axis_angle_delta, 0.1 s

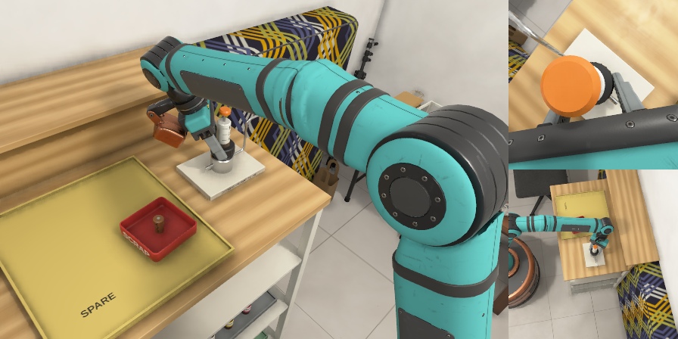R 695 -316 877, -40 -28 -87, -60 80 2, 54. Camera 312 295 1438, 32 -68 -65, -86 -50 10

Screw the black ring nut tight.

position: 0.1 -0.7 -0.2; rotation: -0.03 0.00 -1.00 31.0; gripper: 4.4
